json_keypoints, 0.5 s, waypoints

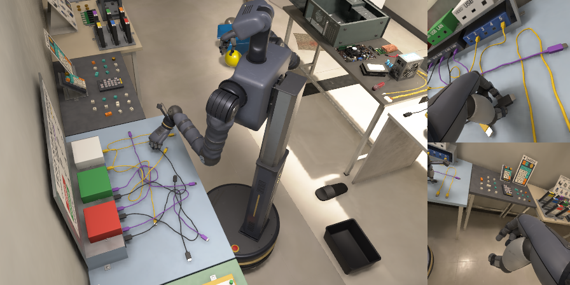R 366 -398 294, -9 18 -98, 90 43 0, 16, tips 15 25 125, 15 69 126, 7 43 74, -10 40 66, -22 39 60. L 452 167 16, 8 -1 -100, -30 -95 -1, 5, tips 15 -34 125, 15 -64 127, 6 -44 74, -10 -40 65, -21 -39 59. Base. Camera -358 1142 1423, 30 -61 -74, -87 -49 5
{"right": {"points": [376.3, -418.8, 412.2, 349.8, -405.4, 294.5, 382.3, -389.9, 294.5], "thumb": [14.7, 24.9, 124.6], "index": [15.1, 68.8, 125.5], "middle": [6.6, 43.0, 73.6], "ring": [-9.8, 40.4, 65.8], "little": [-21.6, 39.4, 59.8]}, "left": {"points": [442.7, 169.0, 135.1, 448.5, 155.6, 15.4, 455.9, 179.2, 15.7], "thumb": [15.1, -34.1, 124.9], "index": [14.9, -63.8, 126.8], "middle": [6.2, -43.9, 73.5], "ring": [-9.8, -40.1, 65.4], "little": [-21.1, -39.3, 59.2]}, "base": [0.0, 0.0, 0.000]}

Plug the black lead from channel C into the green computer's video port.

{"right": {"points": [377.1, -418.8, 412.0, 350.7, -405.3, 294.4, 382.7, -390.0, 294.3], "thumb": [14.8, 25.4, 124.2], "index": [14.9, 69.0, 125.5], "middle": [6.6, 43.2, 73.8], "ring": [-9.9, 40.4, 65.7], "little": [-21.3, 39.2, 59.3]}, "left": {"points": [442.5, 169.2, 136.9, 447.6, 157.0, 17.3, 453.7, 176.1, 17.2], "thumb": [19.1, -68.1, 107.9], "index": [22.4, -26.4, 108.5], "middle": [6.3, -44.1, 68.4], "ring": [-9.7, -40.1, 59.4], "little": [-20.6, -39.3, 54.6]}, "base": [0.2, 0.0, 0.000]}
